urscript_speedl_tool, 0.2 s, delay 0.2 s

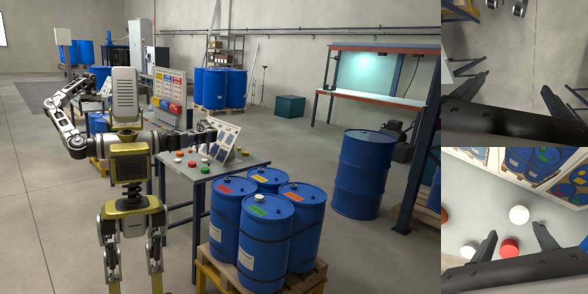R -97 723 2009, 0 100 0, 95 0 -32, 70. L -742 418 1758, 0 100 0, -94 0 -35, 110. Base. Camera 804, 1 32 95, 100 -4 0

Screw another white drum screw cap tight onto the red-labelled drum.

speedl(in_tool([0.030, 0.036, 0.079, 0.00, 0.00, 0.00]), a=5) # right
rq_move(94) # right
speedl(in_tool([0.000, 0.000, 0.000, 0.00, 0.00, 0.00]), a=5) # left
rq_move(0) # left
set_base([0.000, 0.000, 0.00])
